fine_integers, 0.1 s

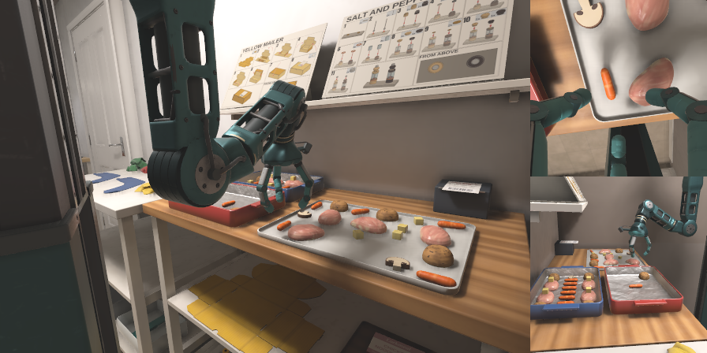R 312 158 81, 2 -1 -100, -30 -95 0, 71, tips 0 -44 152, 38 22 152, -38 22 152. Base. Camera -15 -389 270, 45 87 -19, 88 -46 -5
31187,15785,8083,30996,-4807,317,7092,0,-4395,15233,3792,2189,15238,-3771,2177,15236,0,0,0

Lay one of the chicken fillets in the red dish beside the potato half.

32664,11924,6877,30303,-8016,307,7148,0,-4403,15232,3748,2160,15235,-3752,2162,15235,-11,0,-1
